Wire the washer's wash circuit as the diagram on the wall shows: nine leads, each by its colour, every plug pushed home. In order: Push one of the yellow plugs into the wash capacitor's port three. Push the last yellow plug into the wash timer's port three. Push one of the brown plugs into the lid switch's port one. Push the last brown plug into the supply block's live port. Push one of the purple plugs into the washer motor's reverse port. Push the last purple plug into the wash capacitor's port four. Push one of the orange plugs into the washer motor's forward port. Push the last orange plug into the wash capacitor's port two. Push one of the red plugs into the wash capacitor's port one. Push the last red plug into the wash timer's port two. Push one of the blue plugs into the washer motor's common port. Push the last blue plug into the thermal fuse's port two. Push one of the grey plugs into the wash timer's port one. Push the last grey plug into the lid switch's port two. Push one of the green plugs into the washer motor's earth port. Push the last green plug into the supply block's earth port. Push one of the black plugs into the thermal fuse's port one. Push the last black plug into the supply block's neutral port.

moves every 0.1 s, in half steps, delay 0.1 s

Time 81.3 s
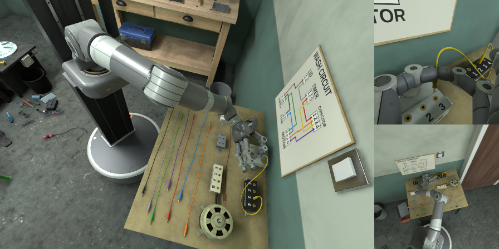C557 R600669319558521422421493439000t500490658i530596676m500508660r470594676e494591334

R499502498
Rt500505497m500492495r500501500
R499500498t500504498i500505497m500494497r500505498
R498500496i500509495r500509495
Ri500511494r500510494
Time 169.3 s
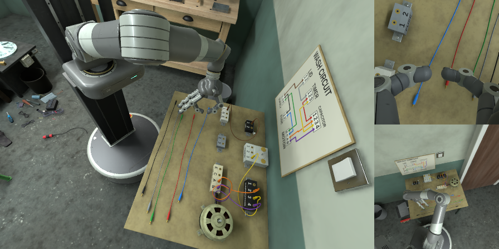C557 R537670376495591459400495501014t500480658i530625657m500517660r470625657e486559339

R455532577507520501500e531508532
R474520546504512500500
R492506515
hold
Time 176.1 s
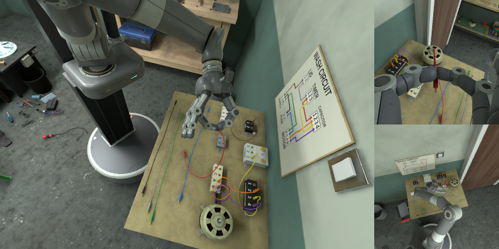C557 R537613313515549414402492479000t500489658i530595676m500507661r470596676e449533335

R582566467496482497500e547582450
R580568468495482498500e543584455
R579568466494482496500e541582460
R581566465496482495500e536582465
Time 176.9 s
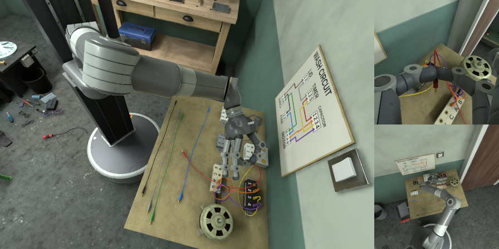C557 R576644296537541417411493456000t500489658i530595676m500507661r470596676e470572319

R572562470488484493500e538572500
R563562474487486491500e535568503
R548562479487490491500
R530560483487494491500
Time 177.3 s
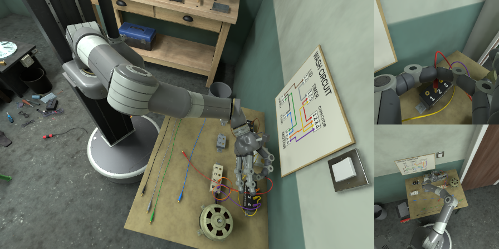C557 R590656291546533418414492449000t500489658i530595676m500507661r470596676e477583319

R516560488487496491500
R505544493489496492500
R502520499
hold
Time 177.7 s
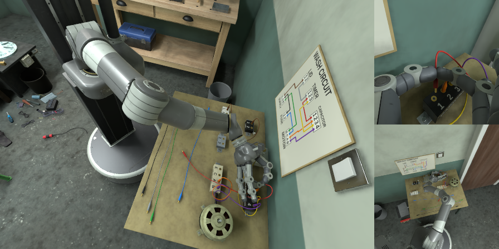C557 R594667288550523417416493447000t500489658i530595676m500507661r470596676e482595321

hold
hold
hold
hold
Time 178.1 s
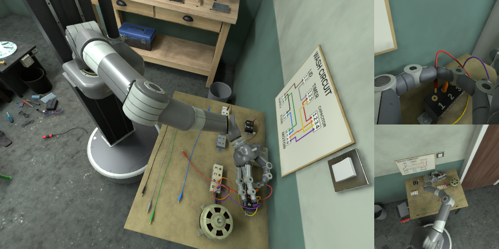C557 R595668288551522417416493446000t500489658i530595676m500507661r470596676e482596321

R499516503
R499528503
R501530497
R503520492
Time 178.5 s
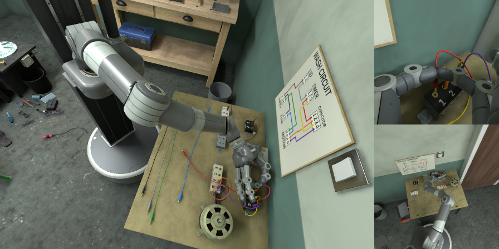C557 R594671288551522417416493446000t500489658i530595676m500507661r470596676e483598321

R501512497
R497506504
R491504509
R483506515
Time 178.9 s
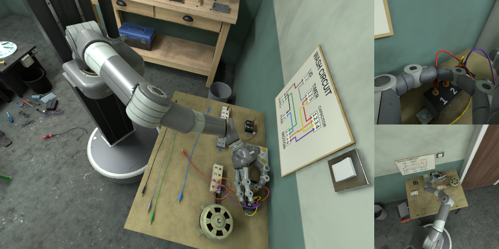C557 R595674287551522417416493447000t500489658i530595676m500507661r470595676e483600322

R480508519
R481510520e492506493
R489514519e496512495
R495516513
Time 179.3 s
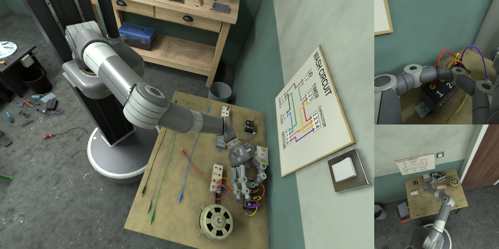C557 R591673290551521417416493447000t500489659i530595676m500507661r470595676e482599320

hold
hold
hold
R497520508
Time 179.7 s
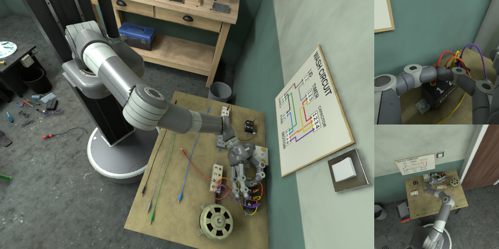C557 R591674291551521417416493447000t500489659i530595676m500508661r470595676e482600320

R498526510t500516489m500474481
R498532510t500517488m500473480r500499500
R497534508
R495532507m500472479
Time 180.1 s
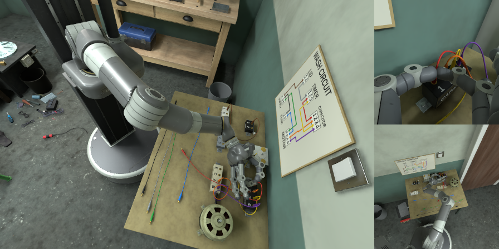C557 R591675291551520416416493447000t500489659i530595676m500508662r470595676e482601321

hold
hold
hold
R495514507
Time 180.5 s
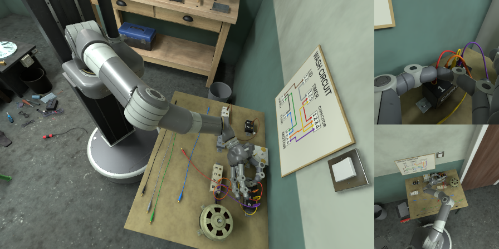C557 R591675291551520416416493447000t500489659i530595676m500508662r470594676e482602321

R495498507t500516488m500474480r500501500
R495496507t500511491i500507496m500482485r500508496
Rt500500497i500517491m500498494r500520489
Rt500492498i500526484m500509497r500522487
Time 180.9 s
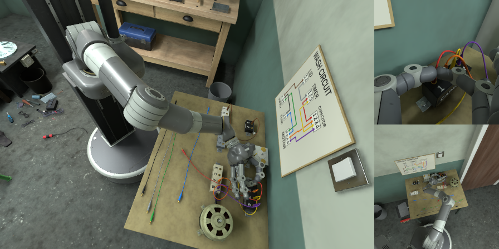C557 R591675291551522417416493447000t500488659i530598675m500507662r470598675e482600320

Rt500491498i500520487m500512498r500523485
Rt500492500i500514489r500519485
Ri500507494m500506501r500512490
Rt500499501m500501501r500504496
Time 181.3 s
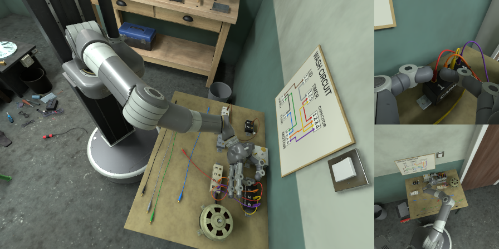C557 R590674292551522417416493446014t500480658i530621660m500518660r470624658e482600320

R497496504
R489480519504502503500t500501500
R480460532510502506500
R468442535516502510500
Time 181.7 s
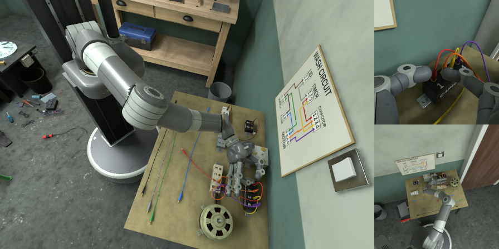C557 R589673293550524417416493447015t500480658i530625657m500518660r470625656e481598320

R456436533521502512500
R437450531526504516500e447430479
R420468528529506519500e438436477
R413476527532506520500r500500501e432436480
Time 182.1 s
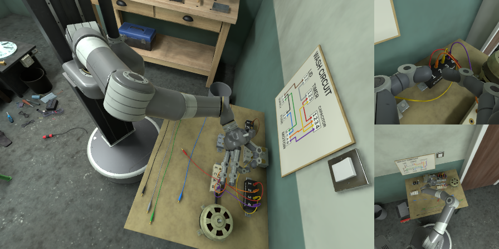C557 R577660302545543422415493447014t500480658i530625657m500518660r470625656e468579314

R410478526534508519500e430438485
R410482526534508519500e429444488
R411484528535506521500e428452488
R410488526535506521500e426458489
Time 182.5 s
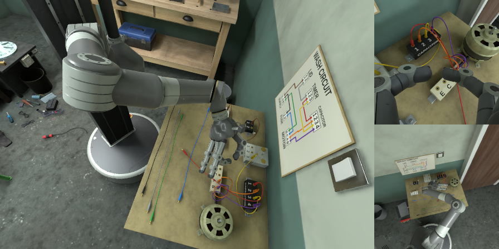C557 R559657307536564432414494449014t500480658i530625657m500518660r470624657e456569312

R410490526534506519500e425466492
R410492526534506519500e425474492
R410496526534506519500e428480493
R410498526536508518500e429486495
